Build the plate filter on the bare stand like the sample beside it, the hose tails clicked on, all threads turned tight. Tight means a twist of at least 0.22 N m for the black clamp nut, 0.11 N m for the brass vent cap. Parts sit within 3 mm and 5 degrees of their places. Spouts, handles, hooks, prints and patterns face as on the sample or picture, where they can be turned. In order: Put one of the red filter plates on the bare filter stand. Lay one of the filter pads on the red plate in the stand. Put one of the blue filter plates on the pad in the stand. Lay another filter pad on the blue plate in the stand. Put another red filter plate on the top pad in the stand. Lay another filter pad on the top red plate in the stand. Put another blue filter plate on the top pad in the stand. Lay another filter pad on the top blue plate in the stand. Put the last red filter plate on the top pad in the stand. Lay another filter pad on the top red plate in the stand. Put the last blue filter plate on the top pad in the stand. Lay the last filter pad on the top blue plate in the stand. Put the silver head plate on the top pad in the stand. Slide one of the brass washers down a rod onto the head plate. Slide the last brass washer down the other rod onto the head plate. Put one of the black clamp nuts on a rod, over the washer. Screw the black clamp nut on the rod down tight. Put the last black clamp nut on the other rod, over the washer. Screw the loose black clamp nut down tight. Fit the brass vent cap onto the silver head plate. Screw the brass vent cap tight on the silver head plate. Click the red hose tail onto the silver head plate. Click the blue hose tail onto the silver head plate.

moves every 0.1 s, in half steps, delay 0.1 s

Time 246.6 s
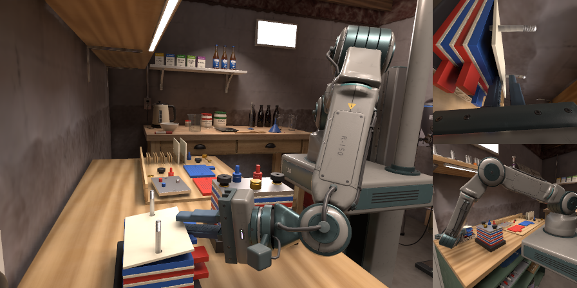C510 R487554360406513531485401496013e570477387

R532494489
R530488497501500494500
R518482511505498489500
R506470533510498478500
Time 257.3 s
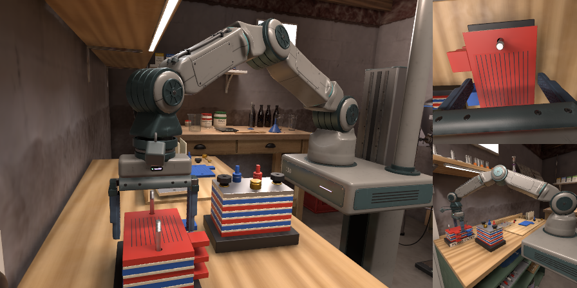C510 R478557356500600500405500470110e529468421

R500488500
R499486504
R495482521
R487478544
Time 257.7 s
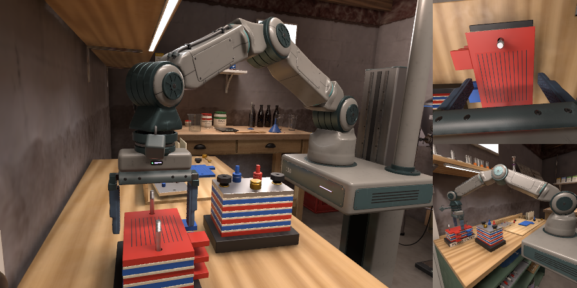C510 R478554356500600500405500470110e529467421

R477476577
R470478602
R467482622
R467484630
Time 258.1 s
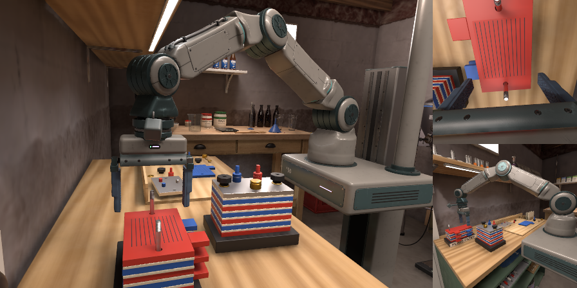C510 R473550373500600500405500470110e528456435

R469488632
R469488632
R471490633
R473490633
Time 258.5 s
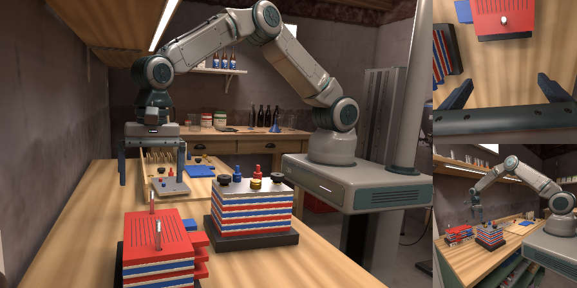C510 R467548396500600500405500470110e528450447

R475492632
R477492632
R477492632
R479494633
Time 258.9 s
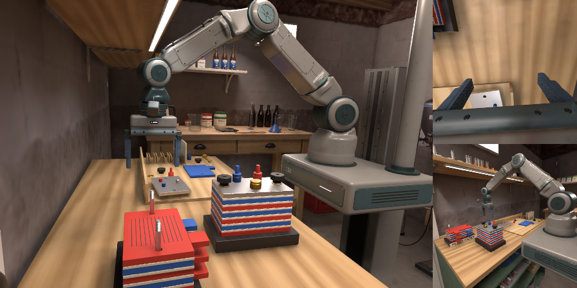C510 R462546424500600500405500470110e528445462

R481494633
R483494634
R484494636
R485496634
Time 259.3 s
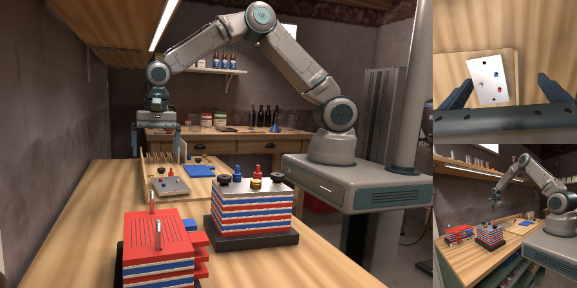C510 R457544451500600500405500470110e530442475

R487496635
R489496635
R489494635
R491496636
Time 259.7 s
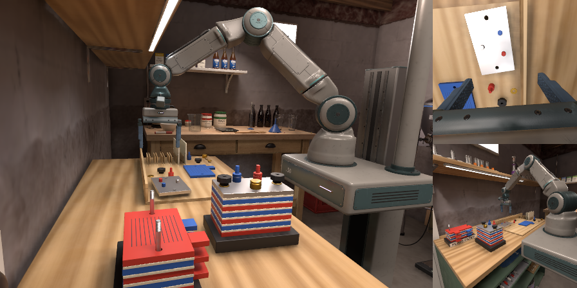C510 R455544479500600500405500470110e531443488

R493496634
R495496635
R497496635
R499498636502502500500
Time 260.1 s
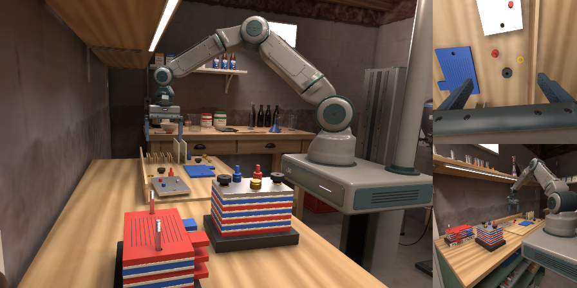C510 R453542506500600500405500470110e532446501

R501496636
R501496634
R503496635
R506498631
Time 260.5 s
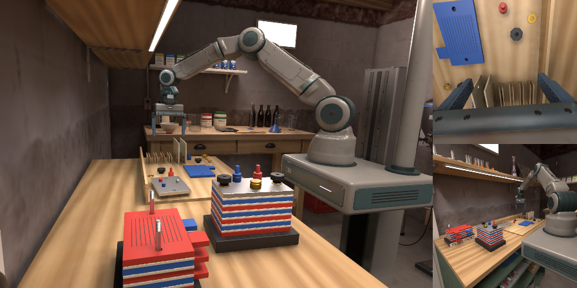C510 R453542534500600500404500471110e532453513

R508498624
R508500607
R507502578
R506504549
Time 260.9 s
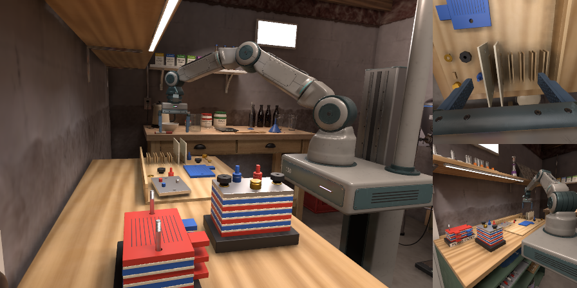C510 R454541560500600500404500471110e532463523

R503502521
R500502506
hold
hold
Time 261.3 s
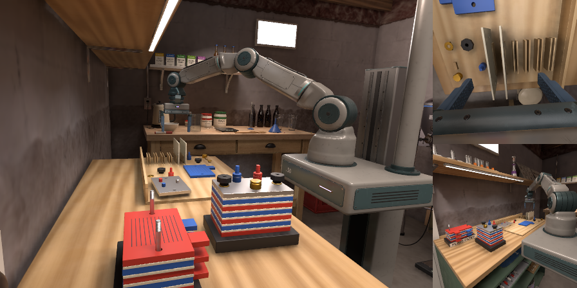C510 R455542566500600500404500471110e531467526

R500502500510500502460
R500508500519500505460
R500512500536500511460
R500518502550500515460
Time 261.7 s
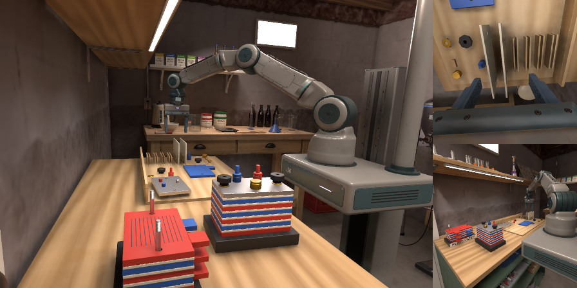C510 R455543566498600509404500471070e532463524

R500518500558500517460
R498520500556500516474
R498520500544500513500
R500520500531500510500
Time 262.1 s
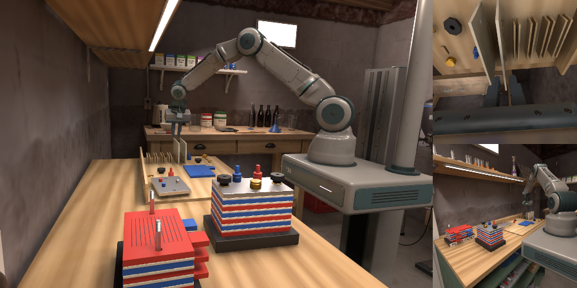C510 R455548567487588545404501471015e531452509

R500524500517500504500
R500530500
R500532500
R502528500
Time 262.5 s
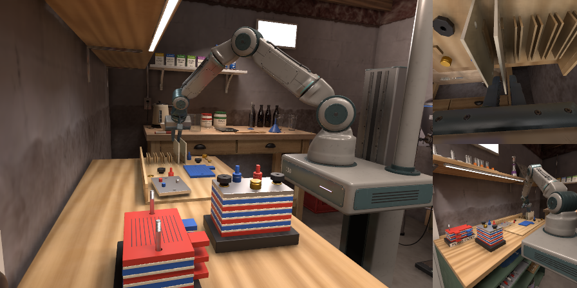C510 R454553567484582555404501471015e526453500

R502516499
hold
R500500500
hold
R500500500500500500485
hold
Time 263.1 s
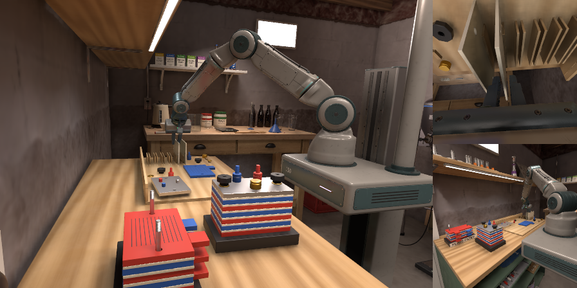C510 R455556567484582555404501471015e525454500

hold
hold
R500498500
R500486500
R498470500
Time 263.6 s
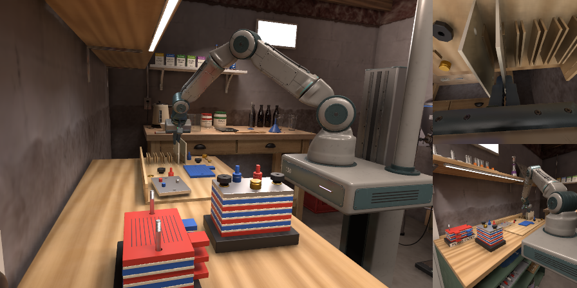C510 R455556567484582555404501471003e525454500

R500452500
R501440494
R505432470501498502500
R509430440
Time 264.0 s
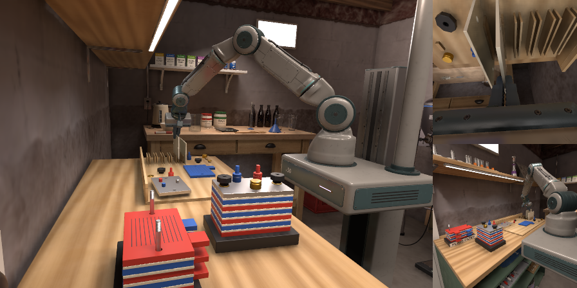C510 R455547566484582555404501471003e528450500

R515436409503496503500
R517446389505496503500
R520456379507498506500
R519462375506498508500
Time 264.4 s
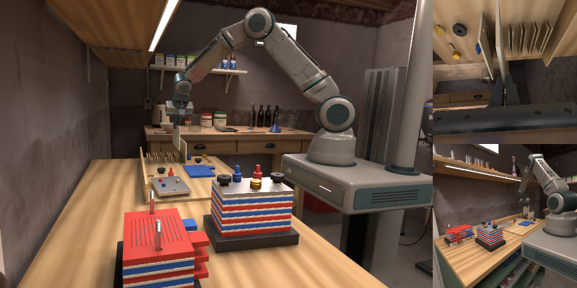C510 R457534550481580556405499468003e536438488

R519470375504498509500
R519474375503500511500
R519478375505500514500
R518480372504498516500
